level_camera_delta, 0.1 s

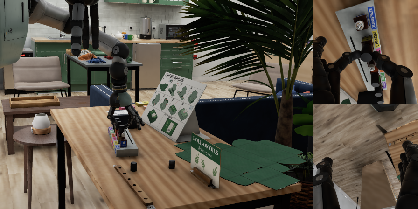R -162 68 854, 0 100 0, -5 0 100, 126, tips 0 -75 145, 23 74 147, 0 74 147, -23 74 147. L -131 457 1572, 7 100 1, -99 7 10, 17, tips 0 20 144, 23 -77 145, 0 -15 146, -23 -86 142. Base. Camera 566, 1 22 97, 100 -3 0

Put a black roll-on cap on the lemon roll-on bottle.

R500500500t500500500i500500500m500500500r500500500 L497504501498518499485t500485494i500500500m500524489r500500500 B500500500
